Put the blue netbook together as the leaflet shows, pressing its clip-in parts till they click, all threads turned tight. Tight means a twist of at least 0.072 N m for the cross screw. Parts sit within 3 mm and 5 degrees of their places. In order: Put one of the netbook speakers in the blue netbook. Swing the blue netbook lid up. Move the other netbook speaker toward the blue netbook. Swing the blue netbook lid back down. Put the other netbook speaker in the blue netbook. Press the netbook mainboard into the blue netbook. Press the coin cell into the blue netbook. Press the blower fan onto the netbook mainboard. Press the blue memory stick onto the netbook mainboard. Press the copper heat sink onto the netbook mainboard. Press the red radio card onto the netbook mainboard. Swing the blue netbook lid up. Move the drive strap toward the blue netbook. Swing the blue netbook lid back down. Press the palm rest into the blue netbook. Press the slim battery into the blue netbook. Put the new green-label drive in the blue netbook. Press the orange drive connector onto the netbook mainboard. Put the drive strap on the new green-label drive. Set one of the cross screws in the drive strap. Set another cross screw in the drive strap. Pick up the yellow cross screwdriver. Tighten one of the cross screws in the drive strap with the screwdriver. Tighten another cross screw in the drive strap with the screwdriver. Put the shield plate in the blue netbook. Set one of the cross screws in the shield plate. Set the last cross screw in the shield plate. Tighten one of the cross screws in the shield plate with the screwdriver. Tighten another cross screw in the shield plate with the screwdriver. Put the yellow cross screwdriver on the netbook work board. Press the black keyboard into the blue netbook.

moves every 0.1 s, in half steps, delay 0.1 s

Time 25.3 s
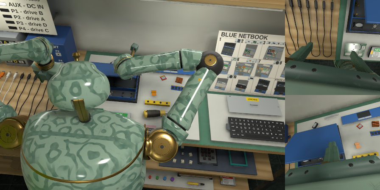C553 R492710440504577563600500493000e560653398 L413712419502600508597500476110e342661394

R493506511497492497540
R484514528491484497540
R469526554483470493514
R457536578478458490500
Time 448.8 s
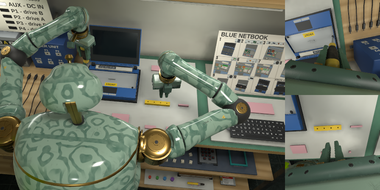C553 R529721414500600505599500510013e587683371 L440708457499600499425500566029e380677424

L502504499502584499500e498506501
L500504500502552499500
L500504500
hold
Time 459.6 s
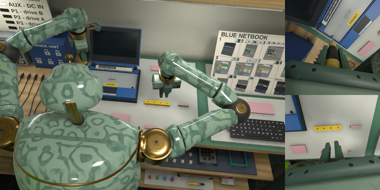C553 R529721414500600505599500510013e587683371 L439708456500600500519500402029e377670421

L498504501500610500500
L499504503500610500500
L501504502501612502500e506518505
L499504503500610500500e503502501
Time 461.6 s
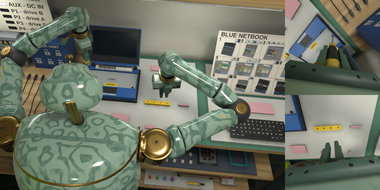C553 R529721414500600505599500510013e587683371 L440708457500600499446501584029e380677423

L500494500503428501500
L498496501501412502500
L496498501500402500500
L493498498501398497500
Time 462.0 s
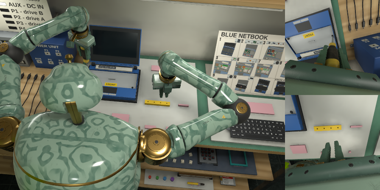C553 R529721414500600505599500510013e587683371 L440708458499600500411500546029e379672422

L497498497502396499500
L497498499500394500500
L499498498500396500500
L496498495502396499500e499460484
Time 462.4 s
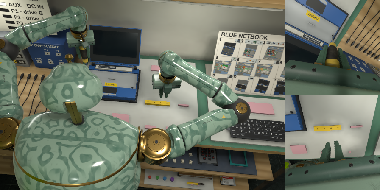C553 R529721414500600505599500510013e587683371 L439708458500600500404500471029e378664420

L498496492502396499500
L496496495499396498500
L497498497499396498500e509460482
L501498496500396500500
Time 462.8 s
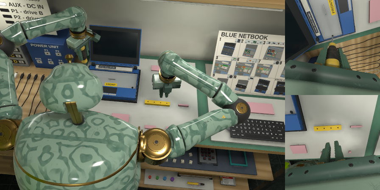C553 R529721414500600505599500510013e587683371 L438708457500600500452500412029e378656416

L501496496500396500500
L501498496500394500500e505482490
L501498496500394500500e501494496
L501498497500396500500e502498499
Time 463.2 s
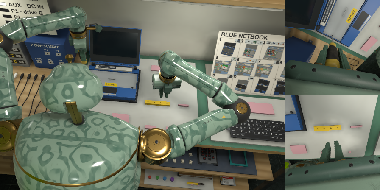C553 R529721414500600505599500510013e587683371 L438708456500600500527500404029e380649413

L503498495502396499500e500500500
L505498494502394499500e500500500
L504500499500394500500e503502501
L502498499499396498500e504498501
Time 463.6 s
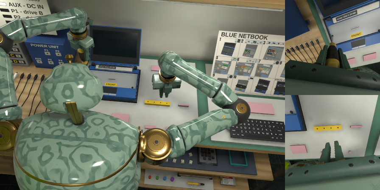C553 R529721414500600505599500510013e587683371 L439708455500600500586500450029e380649413

L503498497502396499500e502498499
L504498499502394499500e500502500
L504498501500396500500e503504503
L501500502499406498500e501504504
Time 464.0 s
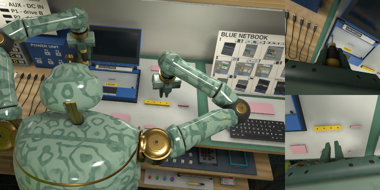C553 R529721414500600505599500510013e587683371 L440708456499600500594501533029e382649413

L502500499502422499500
L500506500500452500500e504498499
L500506500500482500500
L500506500
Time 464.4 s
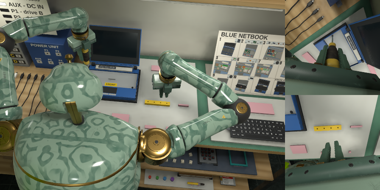C553 R529721414500600505599500510013e587683371 L440708456499600499575501566029e382649413

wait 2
L500504500
L502504499500506500500
L500504500500534500500
L497504499499566498500
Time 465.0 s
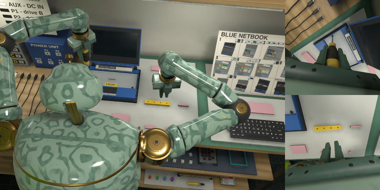C553 R529721414500600505599500510013e587683371 L440709456499600500578501563029e382650414

L497504499499588498500
L496504499499600498500
L496504499499608498500
L496504499499610498500
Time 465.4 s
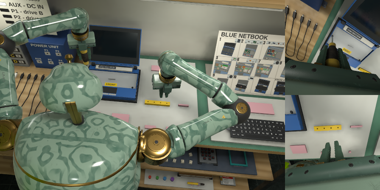C553 R529721414500600505599500510013e587683371 L440709456499600500600501503029e379657417

L497504499500608500500
L497504499500608500500
L497504499500608500500
L494504502499610498500
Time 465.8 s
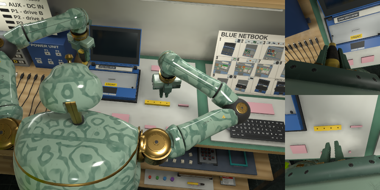C553 R529721414500600505599500510013e587683371 L439709455499600500580501439029e377662419

L495504504497608499500
L499504503498608501500
L499504503500610500500
L499504503500610500500e506550513
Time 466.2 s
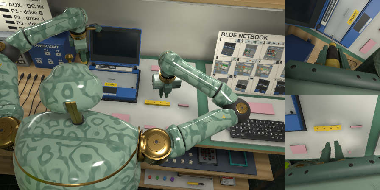C553 R529721414500600505599500510013e587683371 L438709456500600500514500401029e377670421

L499504503500608500500
L499504503500606500500e506526506
L501504502500598500500e501510502
L501504502500584500500e500500500
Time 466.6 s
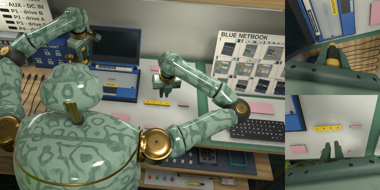C553 R529721414500600505599500510013e587683371 L438709457500600500440500420029e378678423

L498504501500568500500
L498504501500554500500e501506502
L502504499501548502500e504498501
L503506503499546503500
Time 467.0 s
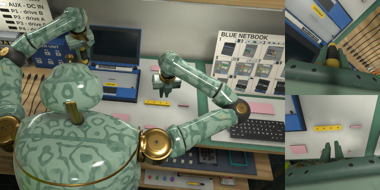C553 R529721414500600505599500510013e587683371 L439709457501600500407501464029e379678423

L502504499501546502500e503502501
L500504500500546500500
L500504500500546500500e498506501
L500504500500548500500e500500500
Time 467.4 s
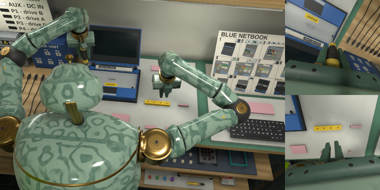C553 R529721414500600505599500510013e587683371 L439709457500600500400500492029e379678424

L500504500500548500500
L500504500500546500500e500500500
L500504500500546500500
L500504500500546500500e500500500
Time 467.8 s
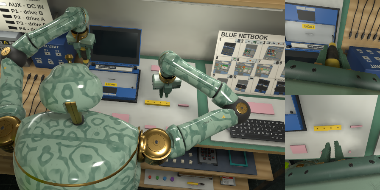C553 R529721414500600505599500510013e587683371 L439709457500600500403500525029e380678424

L500504500500546500500
L502504499501546502500e500504500
L502504499501546502500e500500500
L500504500500546500500
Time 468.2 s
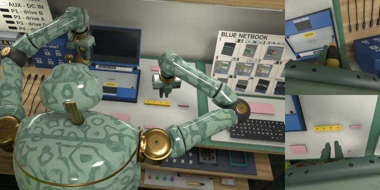C553 R529721414500600505599500510013e587683371 L440709457500600500419500558029e380677424

L500504500500546500500e498510501
L500504500500546500500e497502499
L500504500500546500500
L500504500500544500500e500504500
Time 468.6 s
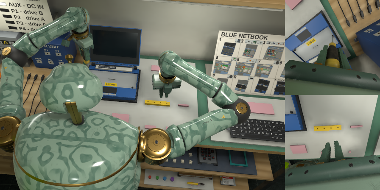C553 R529721414500600505599500510013e587683371 L440709457500600500438500579029e380678424

L500504500500528500500
hold
hold
L497498499502486499500
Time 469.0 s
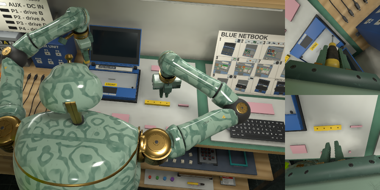C553 R529721414500600505599500510013e587683371 L440709457500600499456501590029e380678424

L498494501502468499500
L497492503500446500500
L499494503501428502500
L496498499502414499500
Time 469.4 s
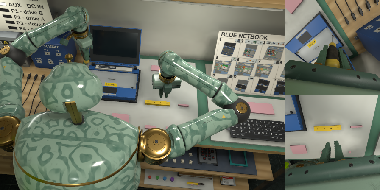C553 R529721414500600505599500510013e587683371 L440708457500600499437501577029e380675423

L497498499502404499500
L497498497502396499500
L497498499500396500500
L497496499500396500500
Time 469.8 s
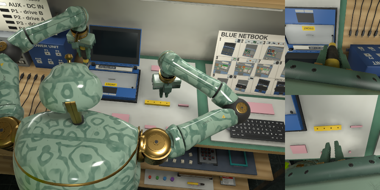C553 R529721414500600505599500510013e587683371 L439708457500600500402500519029e378668421

L497496499500396500500
L496498495502396499500
L496498493502396499500
L499498496500394500500e504458480
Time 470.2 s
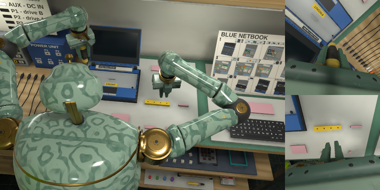C553 R529721414500600505599500510013e587683371 L439708457500600500416500445029e378661418

L501498496500396500500
L500498494502396499500
L498498494502396499500
L499496496499396498500e507478487
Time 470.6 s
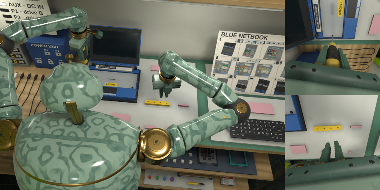C553 R529721414500600505599500510013e587683371 L439708456499600500479500402029e379652414

L499498496499394498500e505490496
L503500497500396500500e500500500
L503498497500394500500e503500501
L503498497500394500500e503502501
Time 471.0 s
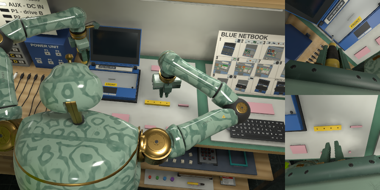C553 R529721414500600505599500510013e587683371 L439708456500600500561500421029e381649413

L503498495502396499500e502498499
L503498497502396499500e502498499
L504498501500394500500e503498497
L503498501499394498500e503502501
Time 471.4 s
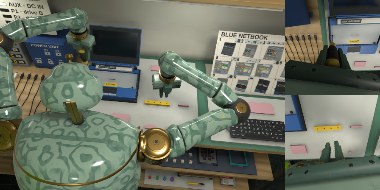C553 R529721414500600505599500510013e587683371 L439708455500600500599500486029e381649413

L504498499502398499500e501502502
L502498499502406499500e501502502
L503500501500420500500e503502501
L499506503499452498500
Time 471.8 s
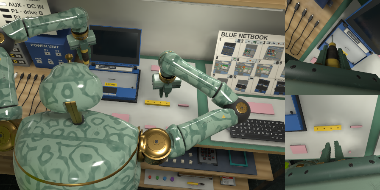C553 R529721414500600505599500510013e587683371 L440708456500600500584500554029e382649413

L500508500500482500500
L499508498
hold
L500508500500502500500
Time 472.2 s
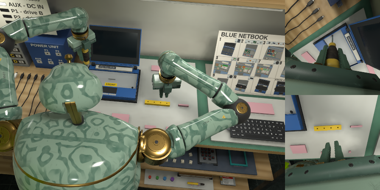C553 R529721414500600505599500510013e587683371 L440708456500600500575500566029e382649413

hold
L500508500500504500500
L499508498500520500500
L499508498500538500500
